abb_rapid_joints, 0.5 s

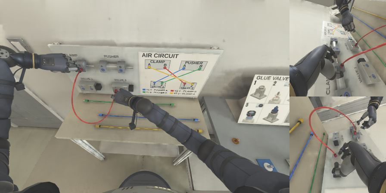R joints 31 7 -56 100 12 -46 -22, 531 137 140, 67 14 -73, 15 94 32, 17, tips 17 24 106, 17 70 107, 6 43 74, -10 40 66, -21 39 59. L joints 34 50 -1 89 95 -82 -92, 582 365 296, 64 -13 -76, 3 99 -14, 18, tips 17 -24 106, 17 -70 108, 7 -44 74, -10 -40 66, -22 -40 59. Torso joints 795. Base. Camera 127 1 652, 64 1 -77, 2 -100 0
T_ROB_R: MoveAbsJ [30.7,7.3,-55.7,100.2,12.0,-45.8,-21.6], vmax, fine, tool0;
T_ROB_R: g_MoveTo 17.5;
T_ROB_R: Set_thumb [17.1,24.0,106.2];
T_ROB_R: Set_index [17.1,69.5,107.4];
T_ROB_R: Set_middle [6.0,43.5,74.1];
T_ROB_R: Set_ring [-9.7,39.9,65.8];
T_ROB_R: Set_little [-21.4,38.7,59.2];
T_ROB_L: MoveAbsJ [34.3,50.4,-1.3,89.1,95.1,-82.5,-92.2], vmax, fine, tool0;
T_ROB_L: g_MoveTo 17.6;
T_ROB_L: Set_thumb [16.8,-24.1,106.4];
T_ROB_L: Set_index [16.9,-69.8,108.0];
T_ROB_L: Set_middle [6.6,-43.6,73.8];
T_ROB_L: Set_ring [-9.8,-40.3,65.6];
T_ROB_L: Set_little [-21.8,-39.6,58.9];
Set_torso [795.1];
Set_base [0.0,0.0,0.0];

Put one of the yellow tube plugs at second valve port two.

T_ROB_R: MoveAbsJ [17.9,11.9,-50.7,116.0,-9.2,-63.6,-10.6], vmax, fine, tool0;
T_ROB_R: g_MoveTo 17.7;
T_ROB_R: Set_thumb [17.4,24.1,106.5];
T_ROB_R: Set_index [17.3,70.0,107.6];
T_ROB_R: Set_middle [5.7,43.6,74.2];
T_ROB_R: Set_ring [-9.8,40.6,65.1];
T_ROB_R: Set_little [-20.7,39.0,58.7];
T_ROB_L: MoveAbsJ [29.4,53.0,0.5,104.4,88.5,-76.6,-75.2], vmax, fine, tool0;
T_ROB_L: g_MoveTo 17.9;
T_ROB_L: Set_thumb [16.5,-23.8,106.2];
T_ROB_L: Set_index [16.9,-69.7,108.0];
T_ROB_L: Set_middle [6.6,-43.6,73.1];
T_ROB_L: Set_ring [-9.9,-40.8,64.9];
T_ROB_L: Set_little [-20.8,-38.6,59.8];
Set_torso [793.9];
